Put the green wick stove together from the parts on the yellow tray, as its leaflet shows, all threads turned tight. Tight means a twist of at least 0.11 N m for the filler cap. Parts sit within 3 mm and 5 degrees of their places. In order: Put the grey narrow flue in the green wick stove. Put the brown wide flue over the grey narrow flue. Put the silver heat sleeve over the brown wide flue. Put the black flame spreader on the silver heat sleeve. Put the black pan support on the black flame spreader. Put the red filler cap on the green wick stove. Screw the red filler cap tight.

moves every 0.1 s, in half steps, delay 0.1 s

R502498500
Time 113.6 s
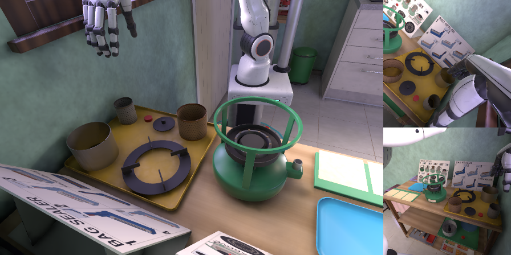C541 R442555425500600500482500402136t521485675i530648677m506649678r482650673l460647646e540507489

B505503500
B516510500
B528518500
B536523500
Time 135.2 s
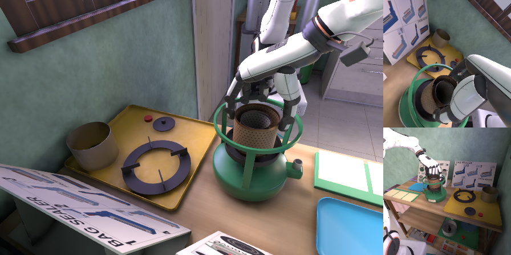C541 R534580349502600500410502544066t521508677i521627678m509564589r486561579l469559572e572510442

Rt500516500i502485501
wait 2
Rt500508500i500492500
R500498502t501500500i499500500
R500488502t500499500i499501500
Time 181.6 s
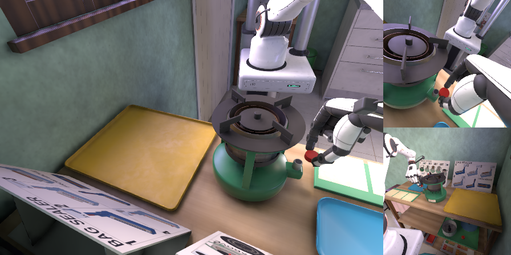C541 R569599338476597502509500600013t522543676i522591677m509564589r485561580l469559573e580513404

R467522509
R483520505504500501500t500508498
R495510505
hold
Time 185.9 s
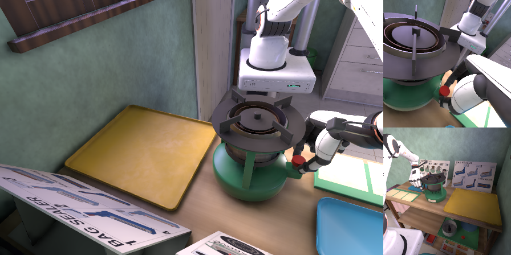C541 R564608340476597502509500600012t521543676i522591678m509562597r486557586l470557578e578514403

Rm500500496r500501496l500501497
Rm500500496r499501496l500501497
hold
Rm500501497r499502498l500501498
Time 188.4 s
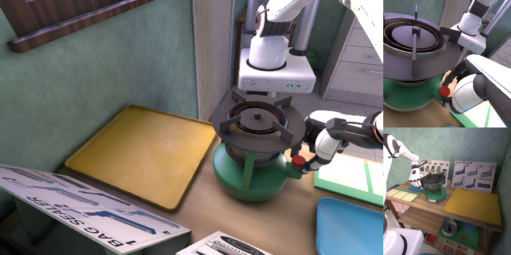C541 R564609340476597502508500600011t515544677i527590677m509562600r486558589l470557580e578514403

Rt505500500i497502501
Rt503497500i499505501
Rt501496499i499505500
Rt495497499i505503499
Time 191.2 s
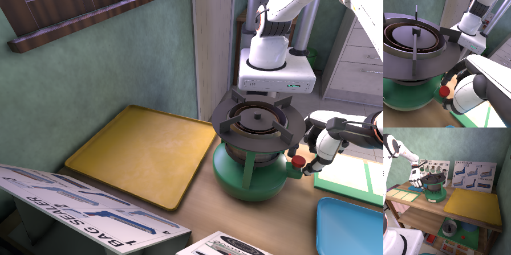C541 R564608340476597502508500600012t505544676i538591678m509562600r486558589l470557580e577514403

Rt507512499i495489498
Rt510511499i494488497
Rt509505500i494492498
Rt510504499
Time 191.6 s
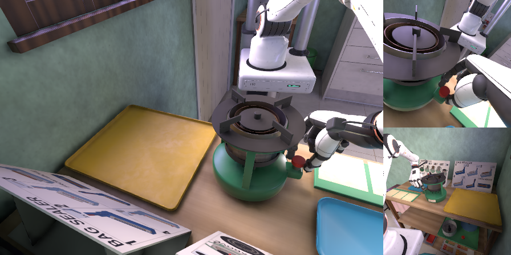C541 R564608340476597502508500600000t503554676i540584678m509562600r486558589l470557580e577514403

Rt511504499i493493497
Rt512504498i492493496
Rt514505498i491493496
Rt515506497i491492496
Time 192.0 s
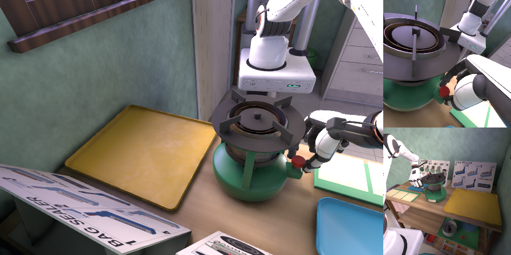C541 R564608340476597502509500600004t507549676i536587678m509562600r486558589l470557580e577514403

Rt514508497i491491497
Rt513510497i493491497
hold
Rt505499500i498503501
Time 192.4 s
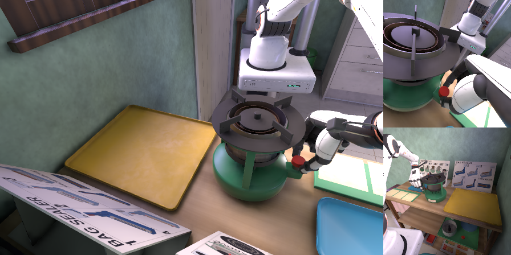C541 R564608341476597503509499600011t518544677i523590677m509562600r486558589l470557580e578514403

Rt503496499i499506500
Rt501496499
Rt493497500i506502500
Rt484502500i514497500
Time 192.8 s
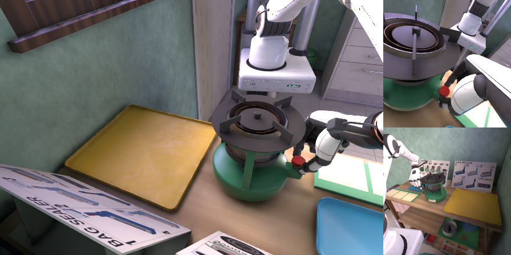C541 R564608340476597502508500600017t523540676i521595677m509562600r486558589l470557580e577514403

Rt479508500i519492500
Rt484511500i515490500
Rt494511500i506491500
Rt504511499i497490498
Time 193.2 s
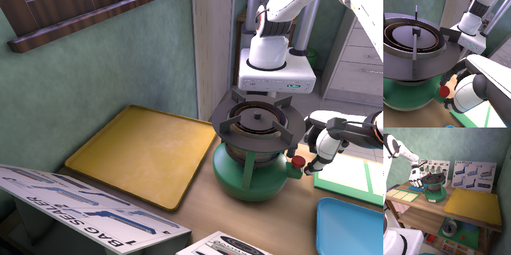C541 R564608340476597502508500600008t502546676i541589678m509562600r486558589l470557580e577514403

Rt509512499i493488497
Rt510506500i494491498
hold
Rt511504499i494493497
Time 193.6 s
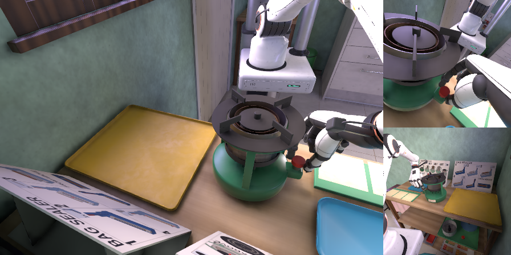C541 R564608340476597502509500600000t503553676i540584678m509562600r486558589l470557580e577514403

Rt512504498i493493496
Rt513504498i491493496
Rt514506497i491492496
Rt514507497i491491497
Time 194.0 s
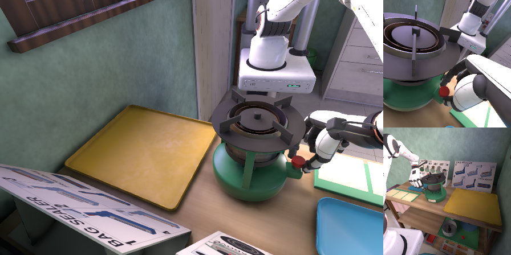C541 R564608340476597502509500600006t509548676i534588678m509562600r486558589l470557580e578514403

Rt513509497i492491497
R498498500t511511497
Rt506500500i497501500
Rt503497500i499504501
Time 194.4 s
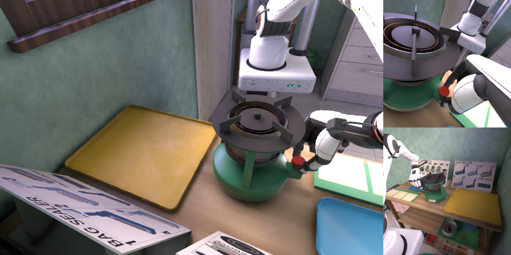C541 R564608340476597503509499600011t521543677i522590677m509562600r486558589l470557580e578514403

Rt502496499i499505500
Rt496497500i503504500
Rt487500500i511500500
Rt480506500i518494500
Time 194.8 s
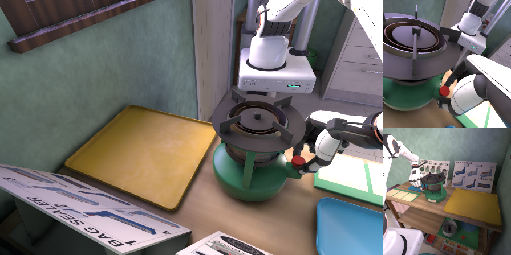C541 R564608340476597502508500600017t523540676i522595678m509562600r486558589l470557580e578514403

Rt481510500i518490500
Rt490510499i510490499
Rt500511499i500490498
Rt508512499i494489498
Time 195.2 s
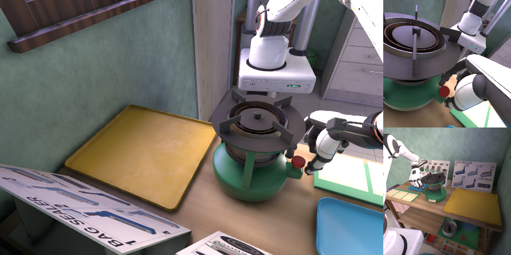C541 R564608340476597502508500600005t501548676i543586678m509562600r486558589l470557580e577514403

Rt509511499i493489497
Rt509505500i494492498
Rt510504500i494492497
Rt511503499i492493497
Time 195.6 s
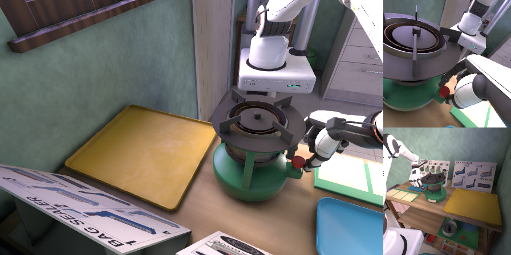C541 R564608340476597502508500600000t503553676i540585678m509562600r486558589l470557580e577514403

Rt512504498i491493496
Rt513505497i490493496
Rt513507497i491492497
Rt513509497i492491497
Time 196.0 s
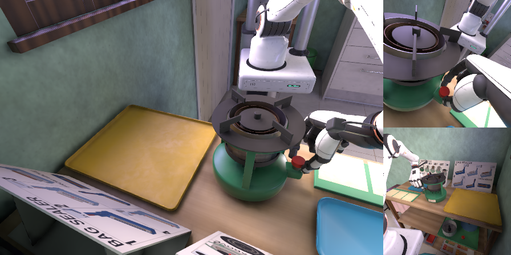C541 R564609340476597502509500600008t511546677i531589678m509562600r486558589l470557580e577514403

Rt511511497
Rt509512497
Rt503498499i498503500
Rt502496499i498506500
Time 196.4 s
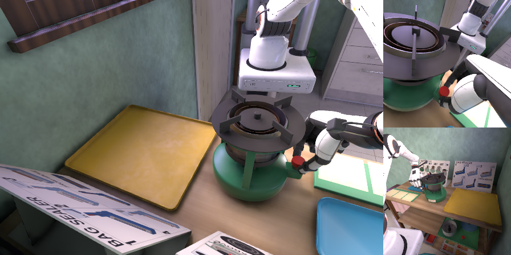C541 R564608340476597503508499600011t521543677i523590677m509562600r486558589l470557580e578514403

Rt499496499i500505500
Rt491498500i508502500
Rt483504500i516496500
Rt480509500i519491500
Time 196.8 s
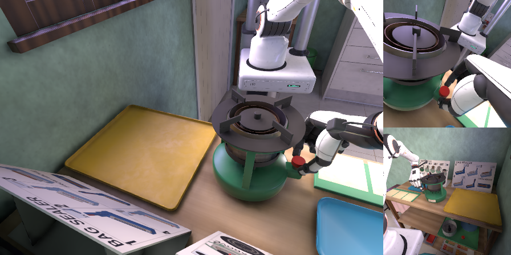C541 R564608340476597502508500600018t520539676i524595677m509562600r486558589l470557580e578514403

Rt486511500i513490500
Rt496510500i504490500
Rt505511499i496490498
Rt509511499i493488497
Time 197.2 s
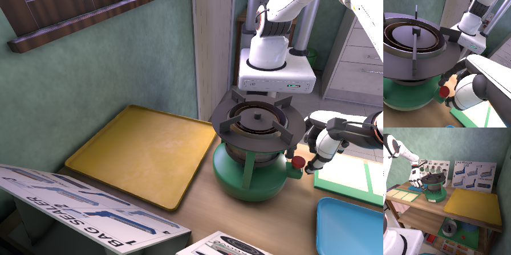C541 R564608340476597502508500600002t501550676i543585678m509562600r486558589l470557580e577514403

Rt509506500i494491498
Rt509504500i494492498
Rt510504499i493493497
Rt511504498i492493496
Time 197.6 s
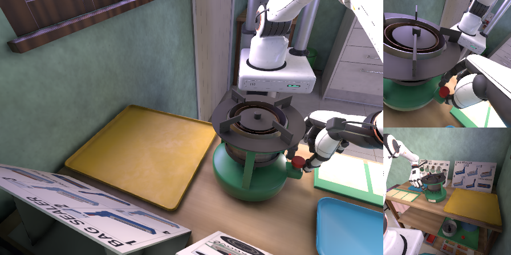C541 R564608340476597502508500600000t505552677i540585679m509562600r486558589l470557580e577514403

Rt513505498i491493496
Rt514506497i491492496
Rt513508497i491491497
Rt512510497i493490497
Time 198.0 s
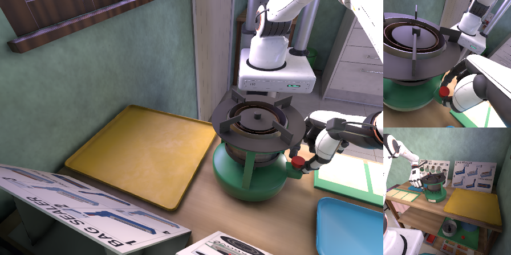C541 R564609340476597502509500600009t513546677i530589678m509562600r486558589l470557580e577514403

Rt510512497
Rt504499499i497502500
Rt503497499i499505500
Rt501496499i499505500
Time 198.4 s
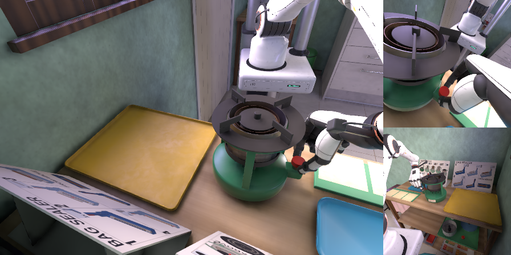C541 R564608340476597503508499600012t522543677i522591678m509562600r486558589l470557580e578514403

Rt495497500i505503500
Rt486501500i513499500
Rt479507500i518493500
Rt481511500i516491500
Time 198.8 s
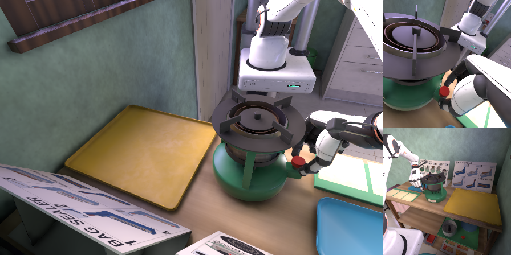C541 R564608340476597502508500600018t517539676i527595678m509562600r486558589l470557580e578514403

Rt492511500i508490500
Rt503511500i499490499
Rt509512499i494488497
Rt510507500i493491498
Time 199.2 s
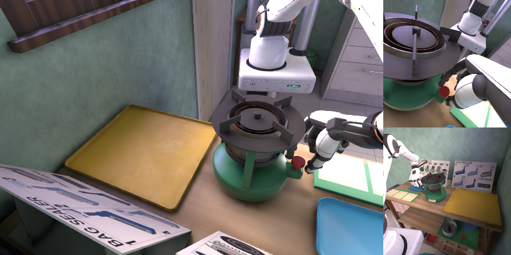C541 R564608340476597502508500600000t501552676i542584678m509562600r486558589l470557580e577514403

Ri494492497
Rt510504499i494493497
Rt511504498i493493496
Rt513504498i492493497
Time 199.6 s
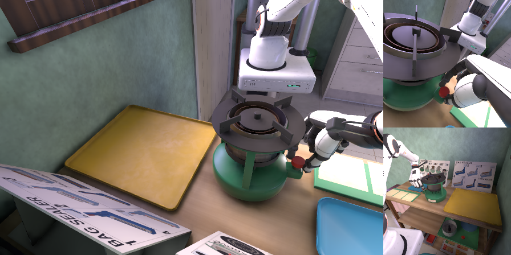C541 R564608340476597502508500600001t505552677i538586678m509562600r486558589l470557580e577514403

Rt513505497i491492496
Rt514507497i491492497
Rt513509497i492491497
Rt511511497
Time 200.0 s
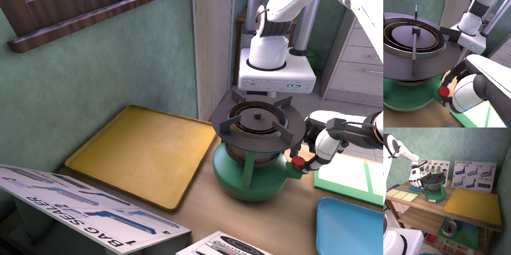C541 R564609340476597502508500600010t514545677i528590678m509562600r486558589l470557580e578514403

Rt506500499i496501500
Rt504498499i498504500
Rt502496499i498505500
Rt498497500i502504500
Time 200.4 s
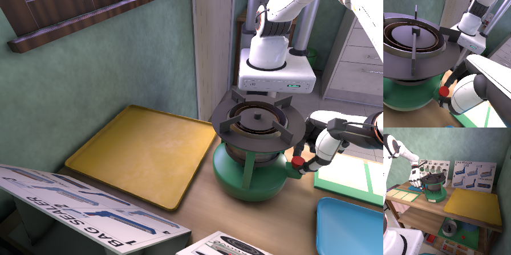C541 R564608340476597502508500600014t522542676i522592678m509562600r486558589l470557580e578514403

Rt489499500i510501500
Rt481505500i517495500
Rt480510500i518491500
Rt487511500i511490500
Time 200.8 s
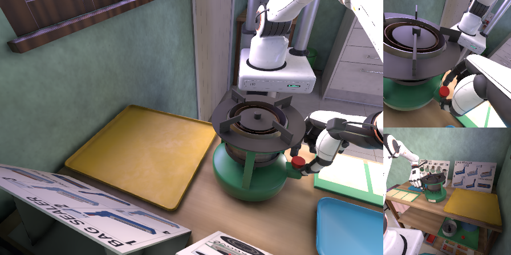C541 R564608340476597502508500600016t513540676i532594678m509562600r486558589l470557580e577514403

Rt498511500i502490499
Rt507511499i495489498
Rt509511499i493488497
Rt509505500i494492498
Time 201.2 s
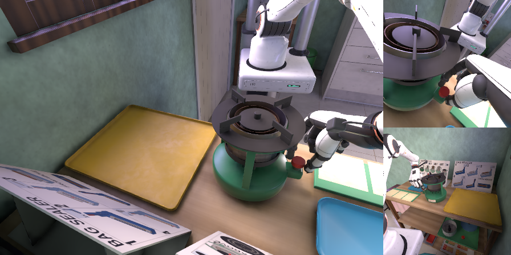C541 R564608340476597502508500600000t503553676i541584678m509562600r486558589l470557580e577514403

Rt509504500i494492497
Rt511503499i493493497
Rt512504498i492493496
Rt513505497i491493496
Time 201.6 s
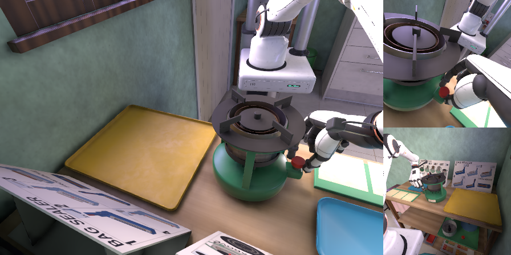C541 R564608340476597502508500600002t506551677i537586678m509562600r486558589l470557580e577514403

Rt514506497i491492496
Rt514508497i492491497
Rt513510497i494490497
Ri497490498
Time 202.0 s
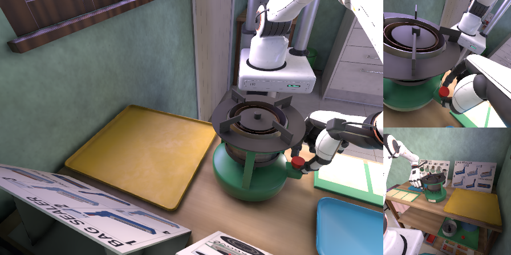C541 R564609340476597502509500600010t516544676i526590677m509562600r486558589l470557580e578514403

Rt505499500i498502501
Rt503496500i498505501
Rt501495500i499505500
Rt493497499i506503499
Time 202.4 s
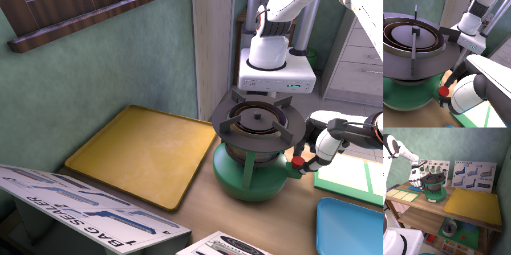C541 R564608340476597502508500600014t522542677i522593678m509562600r486558589l470557580e578514403

Rt484502500i514498500
Rt480509500i519493500
Rt484511500i515490500
Rt494511500i506490499
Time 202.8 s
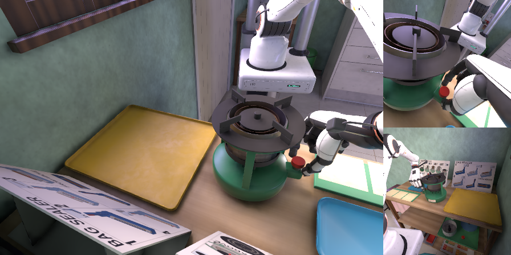C541 R564608340476597502508500600014t508542677i535593678m509562600r486558589l470557580e577514403

Rt504511499i498489498
Rt509511499i493489497
Rt510506500i494491498
hold
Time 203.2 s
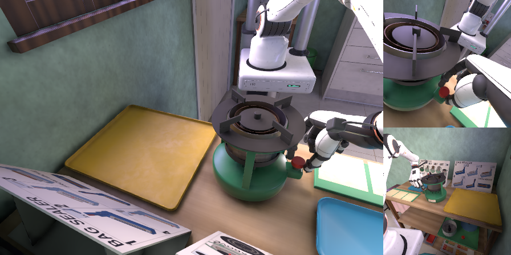C541 R564608340476597502508500600000t503553676i541584678m509562600r486558589l470557580e577514403

Rt509504499i495492497
Rt509504499i494492497
Rt510504499i493493497
Rt511505499i493493497
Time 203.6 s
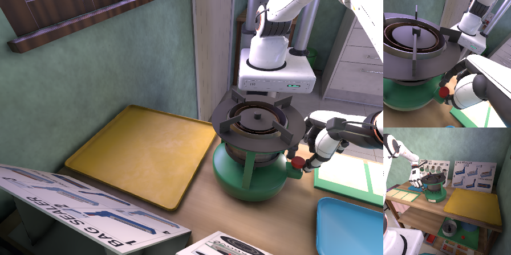C541 R564608340476597502508500600001t505552676i538585678m509562600r486558589l470557580e577514403

Rt512505499
Rt512506498i495492496
Rt512506498i496492497
Rt504497500i497502499
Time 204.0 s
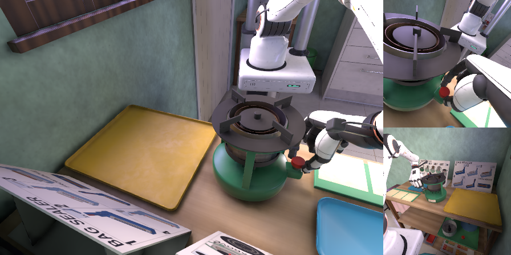C541 R563608340476597502508500600005t508548676i533588678m509562600r486558589l470557580e577514403

Rt502494501i500504500
Rt501494501i501504500
Rt498497500i504501500
Rt493501500i506498500
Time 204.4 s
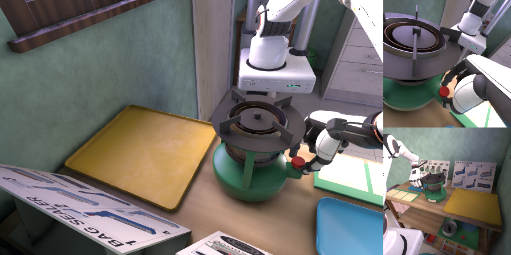C541 R564608340476597502508500600013t511543676i532593678m509562600r486558589l470557580e578514403

Rt490506500i509495500
Rt490507500i508493500
Rt496508500i504493500
Rt503509500i498491499
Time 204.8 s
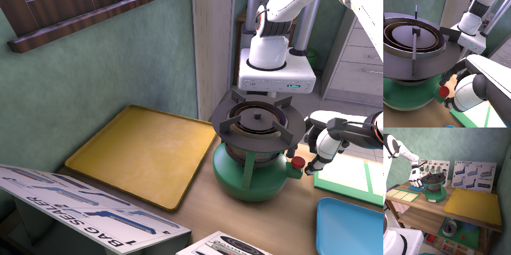C541 R564608340476597502508500600006t500547676i542587678m509562600r486558589l470557580e578514403

Rt509511499i494489497
Rt509510499i493488497
Rt509505500i494491498
Rt509504500i495492497
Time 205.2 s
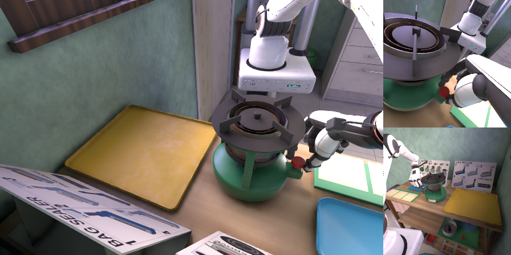C541 R564608340476597502509500600000t503554676i540584678m509562600r486558589l470557580e577514403

hold
Ri496491497
Rt509504499i495491497
Ri495492497
Rt510504500
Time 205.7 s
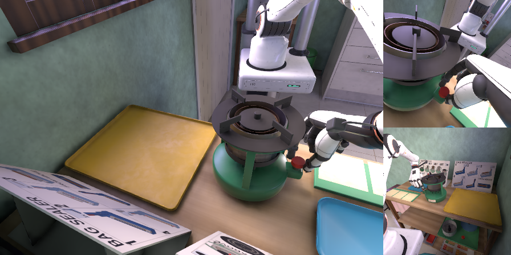C541 R564608340476597502508500600000t504553676i539586678m509562600r486558589l470557580e578514403

Rt510504500
Ri496491497
Rt500495501i501501500
Rt498493501i503503500
Rt498494501
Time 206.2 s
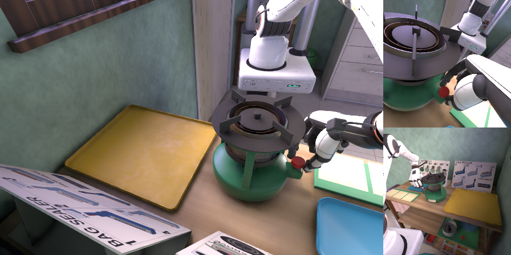C541 R564609340476597502508500600003t504551676i537588678m509562600r486558589l470557580e578514403

Rt497498500i503500499
Rt497502500i503498500
Rt496503500i503497500
Rt498504500i501496500
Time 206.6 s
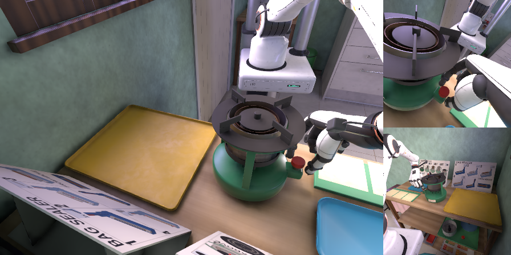C541 R564608340476597502508500600006t501547676i542588678m509562600r486558589l470557580e578514403

Rt502506500i498494499
Rt508509499i495491498
Rt510511499i493489497
Rt509505500i494491498
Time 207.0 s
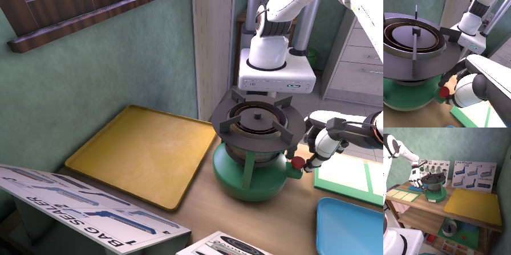C541 R564608340476597502508500600000t503554676i541584678m509562600r486558589l470557580e577514403

hold
Rt509504500i496491497
hold
Ri496491497
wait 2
Ri496491497
hold
Rt506506499
Rt501501500i499496498
Rt497496500i503501499
Rt497494500i502502499
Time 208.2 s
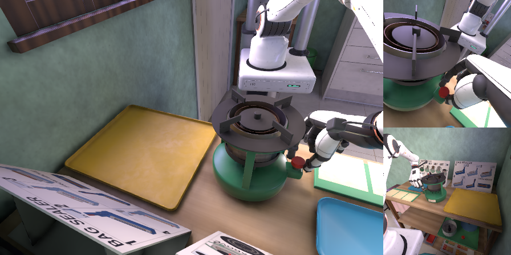C541 R564608340476597502508500600000t504553676i539586678m509562600r486558589l470557580e578514403

Rt503491500i498505500
Rt511490500i490508500
Rt517491500i484508500
Rt501500500i499500500
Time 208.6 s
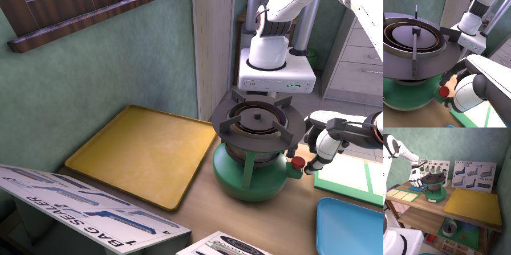C541 R564608340476597502508500600011t506544676i537591678m509562600r486558589l470557580e578514403

Rt499501500i499499500m500500501r500500501
Rt506498500i494500500m500500505r500500503l500500502
Rt511495500
R500498502500498500500r500500503l500500502
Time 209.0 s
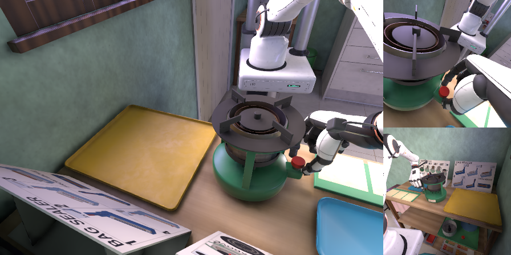C541 R564608340476597502508500600014t513542676i530594678m509561602r486557590l470557581e578514403

R497498504500492500500i497500500r500500503l500500502
R497496504500488502500l500499502
R499496504500492502500r500500501
R500498502500496500500l501499501
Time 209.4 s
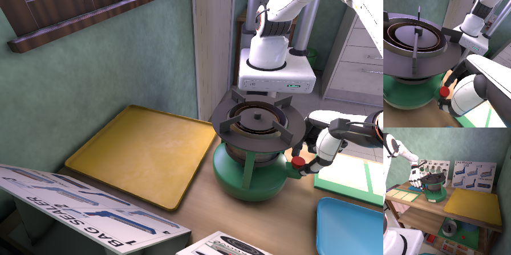C541 R563608340476597501503500600019t521538676i522595678m509562605r486557594l469557583e578513404

hold
hold
Rt500502500i499497500
Rt500504500i499495500
Ri500495500
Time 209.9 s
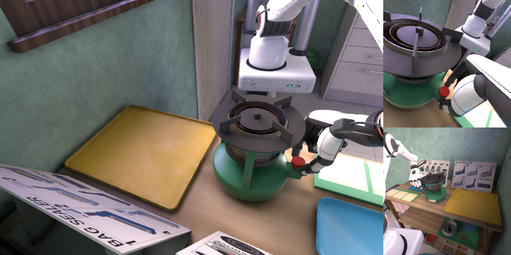C541 R563608340476597500502500600018t521538676i521594678m509562605r486557594l470556584e579513404

Rt500503501i500499500
Rt500503501
Rt500504500
Rt500506500
Rt500508498i501491498r500500499
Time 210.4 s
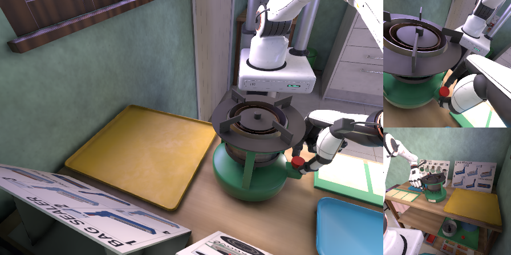C541 R563608340476597500502500600012t521544677i521593678m509562605r486557594l470556584e579513404

Rt502520494i504478494m500500496r500500496l500500497
Rt504532488i506466488m500499495l501500496
R500498502500502500500t504535486i506464486r500500496l501501496
R498498502500508500500t503536486i505464486m500500495r500500496l501501496
R498498502498516500500m500500495r500500496
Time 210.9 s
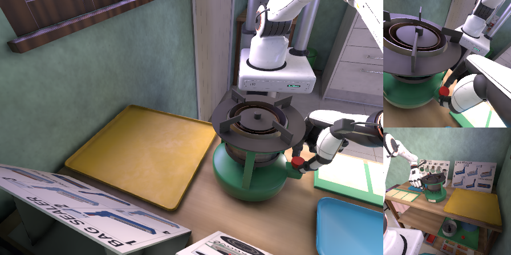C541 R564608340476597501502500600009t522545677i522591678m509561601r486557590l470556581e579513404

R500498502498518500500r500501496l500501497
R500498502500518500500t505535487m500500496r500501496l500501497
R500498500500518500500m500500496r500501496l500501497
R500498500500518500500
